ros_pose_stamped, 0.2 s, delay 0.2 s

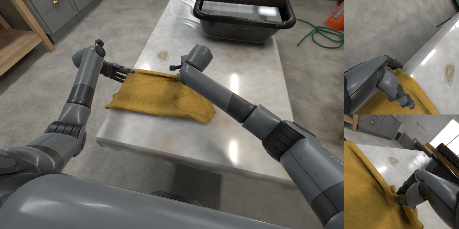R 680 74 761, 10 4 -99, 95 29 11, 0, tips 15 37 124, 24 51 125, 6 52 126, -13 48 121. L 673 352 716, 26 -87 -42, -43 -49 76, 93, tips 17 8 123, 29 -102 125, 6 -102 125, -17 -101 121. Base. Head 12 57. Camera 119 15 1278, 53 11 -84, 21 -98 0
right_pose: {position: {x: 0.6799, y: 0.0736, z: 0.7610}, orientation: {x: 0.592, y: 0.804, z: 0.045, w: 0.027}}
right_gripper: {position: 0.0000}
right_thumb: {thumb_x: 0.0146, thumb_y: 0.0369, thumb_z: 0.1237}
right_index: {index_x: 0.0238, index_y: 0.0506, index_z: 0.1250}
right_middle: {middle_x: 0.0056, middle_y: 0.0521, middle_z: 0.1259}
right_ring: {ring_x: -0.0126, ring_y: 0.0476, ring_z: 0.1212}
left_pose: {position: {x: 0.6727, y: 0.3523, z: 0.7160}, orientation: {x: 0.832, y: -0.123, z: 0.226, w: 0.491}}
left_gripper: {position: 0.0932}
left_thumb: {thumb_x: 0.0165, thumb_y: 0.0081, thumb_z: 0.1231}
left_index: {index_x: 0.0286, index_y: -0.1016, index_z: 0.1248}
left_middle: {middle_x: 0.0056, middle_y: -0.1016, middle_z: 0.1247}
left_ring: {ring_x: -0.0175, ring_y: -0.1012, ring_z: 0.1215}
base: {forward: 0.0000, left: 0.0000, turn_left: 0.000}
head: {pan: 0.211, tilt: 0.995}

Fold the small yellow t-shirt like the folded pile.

right_pose: {position: {x: 0.6799, y: 0.0736, z: 0.7609}, orientation: {x: 0.592, y: 0.804, z: 0.045, w: 0.027}}
right_thumb: {thumb_x: 0.0226, thumb_y: 0.0761, thumb_z: 0.1027}
right_index: {index_x: 0.0219, index_y: 0.0269, index_z: 0.1124}
right_middle: {middle_x: 0.0056, middle_y: 0.0375, middle_z: 0.1180}
right_ring: {ring_x: -0.0122, ring_y: 0.0483, ring_z: 0.1213}
left_pose: {position: {x: 0.6733, y: 0.3535, z: 0.7177}, orientation: {x: 0.832, y: -0.123, z: 0.226, w: 0.491}}
left_gripper: {position: 0.0822}
left_thumb: {thumb_x: 0.0165, thumb_y: 0.0014, thumb_z: 0.1237}
left_index: {index_x: 0.0286, index_y: -0.0966, index_z: 0.1248}
left_middle: {middle_x: 0.0056, middle_y: -0.0966, middle_z: 0.1247}
left_ring: {ring_x: -0.0174, ring_y: -0.0971, ring_z: 0.1215}
